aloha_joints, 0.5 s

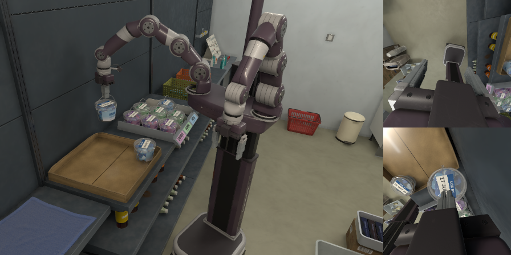R joints 53 43 6 81 0 49 -56, 349 -575 293, 0 0 -100, 5 -100 0, 3. L joints 2 22 -2 123 0 37 -2, 398 198 342, 0 0 -100, 0 -100 0, 94. Torso joints 971. Base. Camera 1188 585 905, -72 -50 -49, -61 79 9
[0.031, 0.383, -0.035, 2.141, 0.001, 0.653, -0.032, 1.00, 0.930, 0.754, 0.113, 1.408, 0.005, 0.864, -0.980, 0.03, 0.971, 0.000, 0.000, 0.000]

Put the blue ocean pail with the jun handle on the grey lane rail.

[0.033, 0.388, -0.035, 2.136, 0.002, 0.655, -0.035, 1.00, 0.927, 0.754, 0.112, 1.407, 0.004, 0.866, -0.976, 0.00, 0.971, -0.110, -0.040, 0.001]
